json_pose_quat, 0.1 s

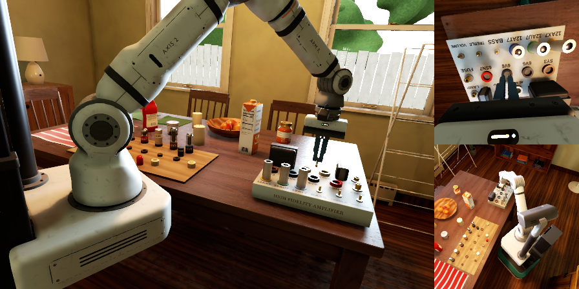R 598 -220 134, 0 1 -100, -39 92 1, 5. Base. Camera -117 -536 400, 65 69 -32, 74 -67 6
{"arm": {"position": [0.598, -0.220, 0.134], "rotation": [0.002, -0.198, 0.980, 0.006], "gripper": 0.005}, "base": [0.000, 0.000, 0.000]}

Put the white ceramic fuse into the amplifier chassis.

{"arm": {"position": [0.626, -0.267, 0.131], "rotation": [0.002, -0.205, 0.979, 0.006], "gripper": 0.000}}
